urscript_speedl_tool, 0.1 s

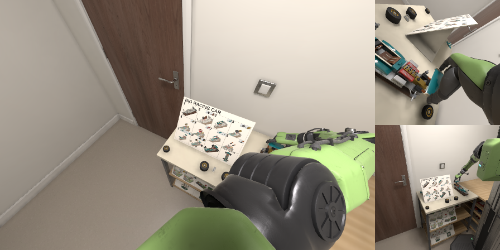R 504 692 395, 13 96 24, -89 0 46, 54, tips 15 0 125, 15 93 126, 6 45 63, -11 43 56. Base. Head -38 52. Camera 815, 0 79 61, 100 0 0

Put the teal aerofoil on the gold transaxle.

speedl(in_tool([-0.009, 0.004, -0.014, 0.00, 0.00, 0.00]), a=5)
rq_move(152)
set_thumb([0.000, 0.000, 0.000])
set_index([0.000, 0.000, 0.000])
set_middle([0.000, 0.000, 0.000])
set_ring([0.000, 0.000, 0.000])
set_base([0.000, 0.000, 0.00])
set_head([0.00, 0.00])
